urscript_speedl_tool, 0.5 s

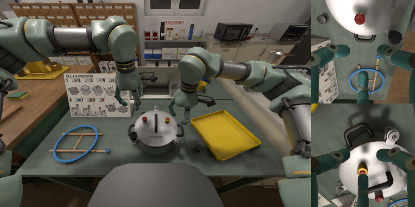R 115 361 307, 0 100 0, -83 0 -56, 45, tips 0 -31 147, 26 16 146, -27 15 146. L -96 296 326, 0 100 0, 54 0 -84, 47, tips 0 32 146, 27 -15 146, -28 -16 146. Base. Head 0 42. Camera 576, 0 68 74, 100 0 0

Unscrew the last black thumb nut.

speedl(in_tool([-0.077, 0.063, 0.018, 0.00, 0.01, 1.45]), a=5) # right
rq_move(173) # right
set_thumb([0.000, 0.000, 0.000]) # right
set_index([0.000, 0.000, 0.000]) # right
set_middle([0.000, 0.000, 0.000]) # right
speedl(in_tool([-0.055, 0.113, 0.071, -0.01, 0.01, 1.79]), a=5) # left
rq_move(171) # left
set_thumb([0.000, 0.000, 0.000]) # left
set_index([0.000, 0.000, 0.000]) # left
set_middle([0.000, 0.000, 0.000]) # left
set_base([0.000, 0.000, 0.000])
set_head([0.00, 0.00])
